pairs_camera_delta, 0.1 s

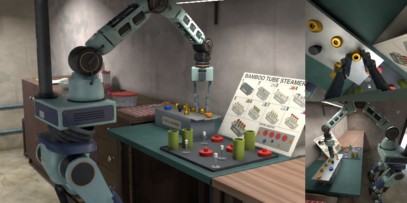R 224 26 2037, 1 98 17, 99 1 -12, 30. Base. Camera 1283, -1 -98 -17

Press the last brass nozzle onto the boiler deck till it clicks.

grip=+15 | base forward=+0 left=+0 turn_left=+0.0
